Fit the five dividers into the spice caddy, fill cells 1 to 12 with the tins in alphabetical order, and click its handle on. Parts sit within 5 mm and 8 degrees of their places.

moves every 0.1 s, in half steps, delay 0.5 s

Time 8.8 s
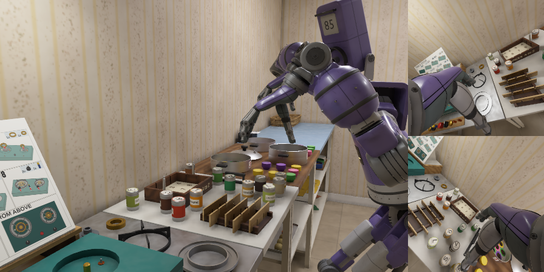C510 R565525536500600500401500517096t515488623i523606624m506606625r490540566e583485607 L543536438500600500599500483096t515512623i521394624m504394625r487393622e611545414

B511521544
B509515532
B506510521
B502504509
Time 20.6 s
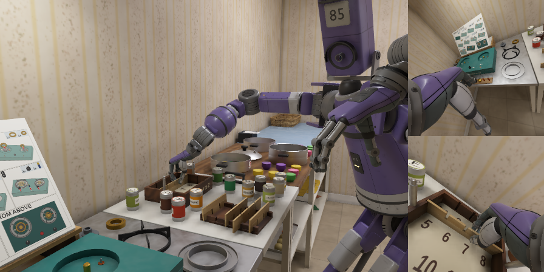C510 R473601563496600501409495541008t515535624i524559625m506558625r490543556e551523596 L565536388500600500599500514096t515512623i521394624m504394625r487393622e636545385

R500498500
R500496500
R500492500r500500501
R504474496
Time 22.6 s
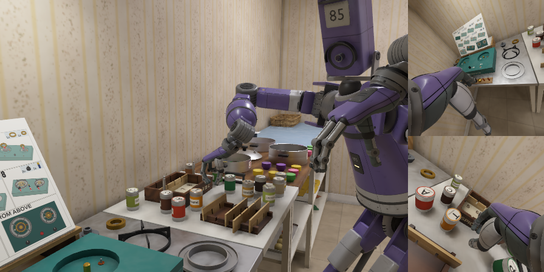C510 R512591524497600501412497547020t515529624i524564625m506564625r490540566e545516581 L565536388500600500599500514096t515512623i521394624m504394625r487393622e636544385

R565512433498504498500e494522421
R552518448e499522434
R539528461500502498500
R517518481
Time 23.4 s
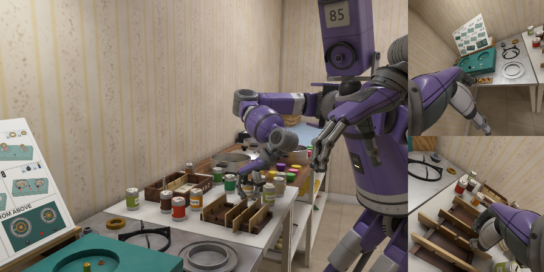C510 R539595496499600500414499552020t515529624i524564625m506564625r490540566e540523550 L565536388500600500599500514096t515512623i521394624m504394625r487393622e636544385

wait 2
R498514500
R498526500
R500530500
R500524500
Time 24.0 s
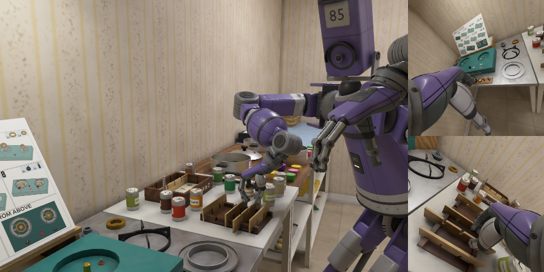C510 R539596495500600500414500552020t515529624i524564625m506564625r490540566e540524549 L565536388500600500599500514096t515512623i521394624m504394625r487393622e636545385

R502514500
hold
hold
hold
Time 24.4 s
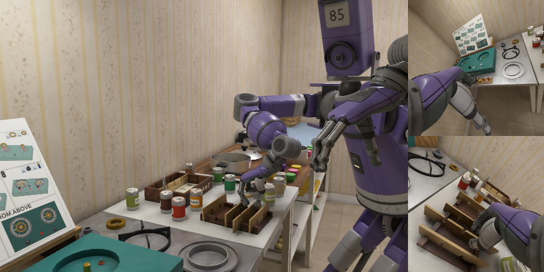C510 R539600495500600500414500552020t515529624i524564625m506564625r490540566e541527549 L565536388500600500599500514096t515512623i521394624m504394625r487393622e636545385

Rt500505500i500496500m500495500
hold
Rt500505500i500495500m500494500
Rt500505500i500495500m500494500
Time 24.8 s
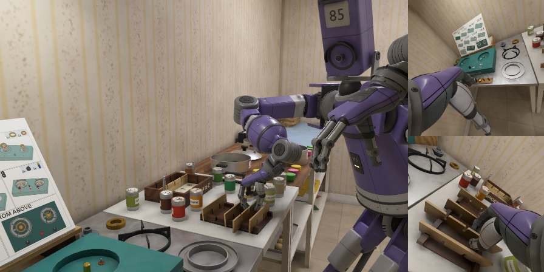C510 R539602495500600500414500552020t515529624i524564625m506564625r490540566e541528548 L565536388500600500599500514096t515512623i521394624m504394625r487393622e636545385

Rt500505500i500495500m500494500
Rt500505500i500495500m500494500
Rt500505500i500495500m500499500
Rt500500499i500495500
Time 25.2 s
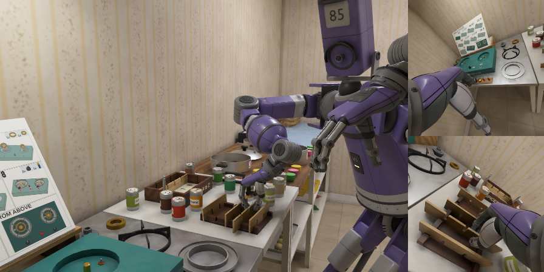C510 R539602495500600500414500552011t515534624i524560625m506559626r490540566e541528548 L565536388500600500599500514096t515512623i521394624m504394625r487393622e636545385

Rt500505498i499498499m500496498
Rt501511496i498496498m499492497r500500497
Rt502518494i498494497m499491496
R500500500r500500497
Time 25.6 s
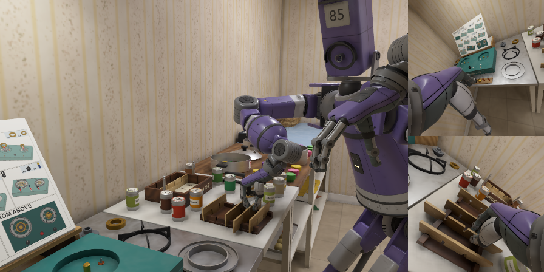C510 R539602495500600500414500552003t515537625i524555626m507555626r490540566e541528548 L565536388500600500599500514096t515512623i521394624m504394625r487393622e636545385

R498484502m499491495r500500497
R496454504r500500497
R485434519500498500500i498493497r500500497e498452532
R465432541500498502500r500500497e500444558
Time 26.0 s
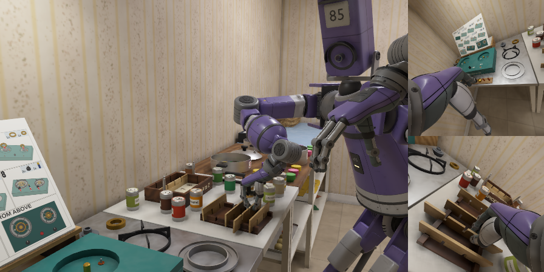C510 R539602495500600500414500552001t515538624i523554625m506554626r490541564e541528548 L565536388500600500599500514096t515512623i521394624m504394625r487393622e636545385

R447442560500498502500e504450583
R436458571498496502500m500492496r500501497e511460591
R432472579500496502500
R432480579500498504500
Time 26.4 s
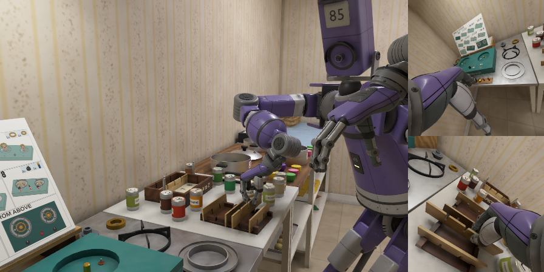C510 R538594497500600500414500551000t515539624i524554625m505553626r490541560e540522552 L565536388500600500599500514096t515512623i521394624m504394625r487393622e636545385

R432486579500498504500t501516494r500501499
R432492581500496504500
R432496581e530496575
R432498579498498502500e531496565
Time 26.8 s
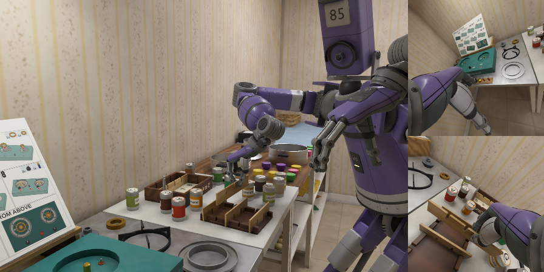C510 R525584512498600499413499549000t515539624i523554625m506553625r490541557e542513571 L565536388500600500599500514096t515512623i521394624m504394625r487393622e636545385

R432500579498496504500e532502559
R432502579
R434508577500498504500
R436514575500498504500
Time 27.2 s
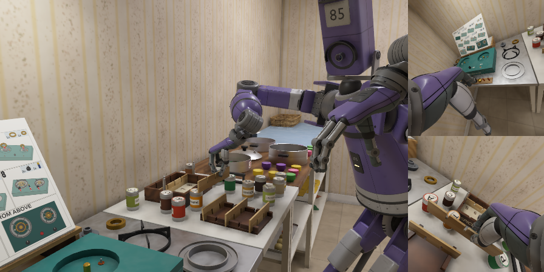C510 R510582530496600499412497547000t515539624i523554625m506553626r490542556e548512589 L565536388500600500599500514096t515512623i521394624m504394625r487393622e636545385

R445520564
R462528545500498502500e507510511
R478526524
R491512507
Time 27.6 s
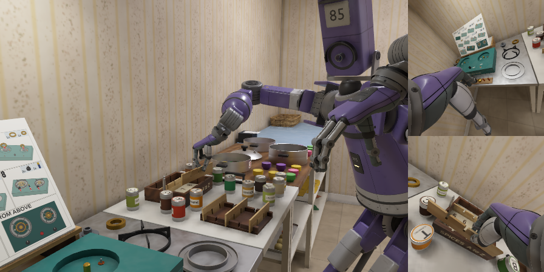C510 R495583547494600498411496545000t515539624i523554625m506553626r490542556e555514601 L565536388500600500599500514096t515512623i521394624m504394625r487393622e636545385

hold
hold
hold
hold
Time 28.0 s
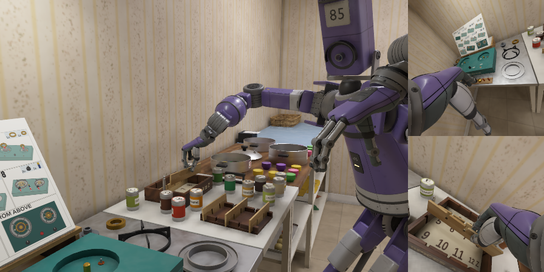C510 R485588558493600497410495544000t515539624i523554625m506553626r490542556e557517604 L565536388500600500599500514096t515512623i521394624m504394625r487393622e636544385

hold
hold
R500500500496492500500
R498500502492486497500
R500502502494490498500
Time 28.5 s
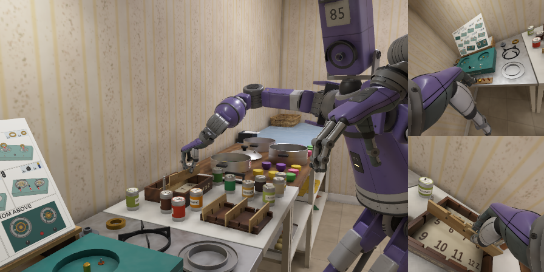C510 R485588558493600497410495544000t515539624i523554625m506553626r490542556e557517604 L565536388500600500599500514096t515512623i521394624m504394625r487393622e636544385

R500506500
R500510498
R500512500498500500500t500515494i499492497m500493497r499501500
R500512502
R502512504
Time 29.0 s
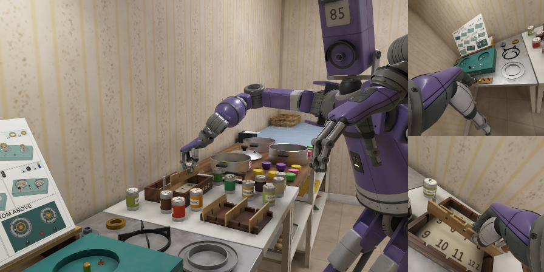C510 R485588558494600493408497538000t515539624i523554625m506553626r490542556e558517606 L565536389500600500599500514096t515512623i521394624m504394625r487393622e636544385

hold
R500502500
hold
hold
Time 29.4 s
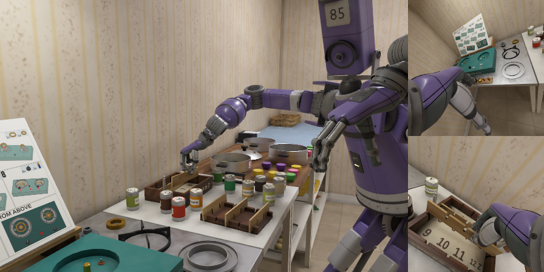C510 R485591558495600493407498538000t515539624i524554625m506554626r489543556e558519606 L565536388500600500599500514096t515512623i521394624m504394625r487393622e636544385

hold
hold
hold
R500504500504502502500
R502506500508504505500
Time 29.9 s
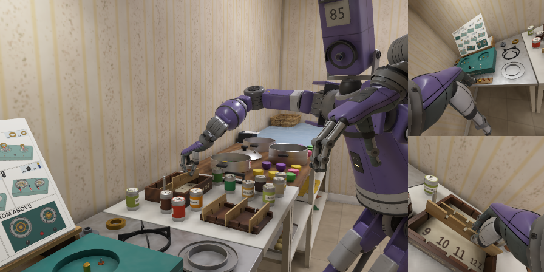C510 R485592558495600493408498538000t515539624i524554625m507554626r489543556e558519606 L565536388500600500599500514096t515512623i521394624m504394625r487393622e636544385

R502510500508504505500
R500514500506502500500
R500522500504500498500
R500528498504500498500
R498534498506500496500
R498534496506500496500e484508479
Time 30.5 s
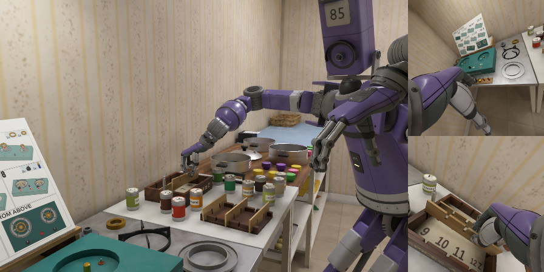C510 R485593558492600497408494540000t515539624i524554625m507554626r489543556e557520605 L565536388500600500599500514096t515512623i521394624m504394625r487393622e636544385

R500520496
hold
R500500500
Rt500515495m499492496
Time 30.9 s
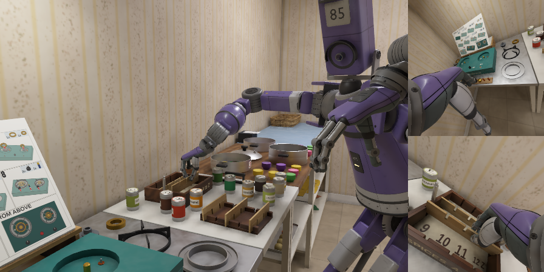C510 R485599558494600501408494540000t515539624i524554625m507554626r489543556e555522602 L565536388500600500599500514096t515512623i521394624m504394625r487393622e636544385

hold
hold
Rt500508497i499496498m500496498
Rt500500499i500499500m501500500
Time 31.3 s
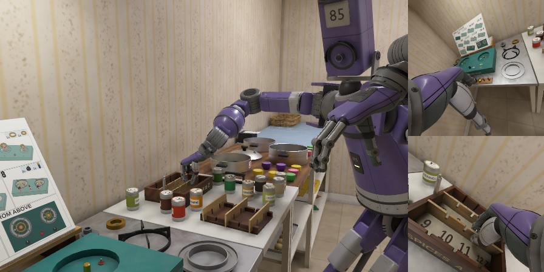C510 R485601558494600502408494540000t515539624i524554625m507554626r489543556e554522600 L565536388500600500599500514096t515512623i521394624m504394625r487393622e636544385

Rt500499500i500501500m500501500
Rt500499500i500502500m500502500
Rt500499500i500503500m499502500
Rt500498500i500503500m500503500
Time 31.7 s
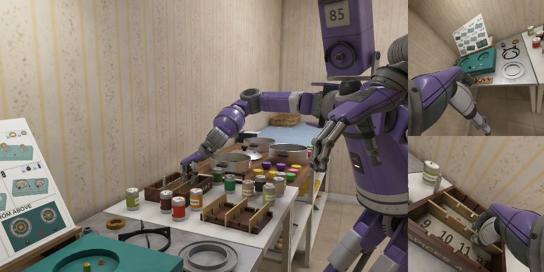C510 R485601557494600502408494540000t515539624i524554625m506554626r489543556e554522600 L565536388500600500599500514096t515512623i521394624m504394625r487393622e636545385

Rt500492500i500508500m500509500r500498504
Rt500493500m500508499r500499505
Ri500505500r501499505
Rr501499505
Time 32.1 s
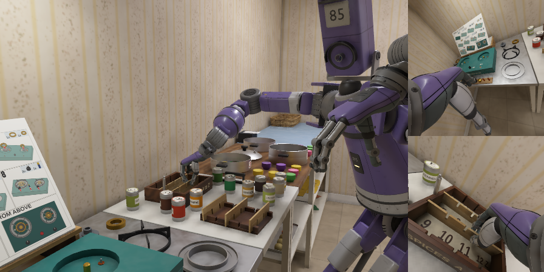C510 R485601557494600502408494540005t515537624i524557625m507556626r489543556e554523600 L565536388500600500599500514096t515512623i521394624m504394625r487393622e636545385

Rr500499504
Rr500499504
hold
R500496500
